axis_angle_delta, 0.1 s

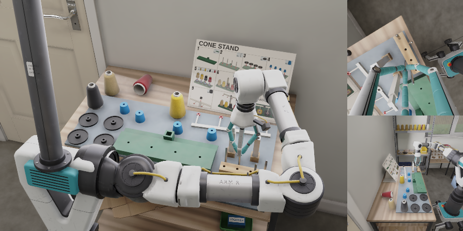R 439 -426 97, 0 0 -100, -50 87 0, 3, tips 0 -7 199, 7 4 200, -8 5 200. Base. Camera -488 -485 1103, 70 22 -68, 26 -96 -4

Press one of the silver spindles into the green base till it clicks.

position: 0.0 -0.1 1.4; gripper: 0.0; thumb: 0.0 0.6 -0.2; index: -0.8 -0.5 -0.3; middle: 0.9 -0.5 -0.4
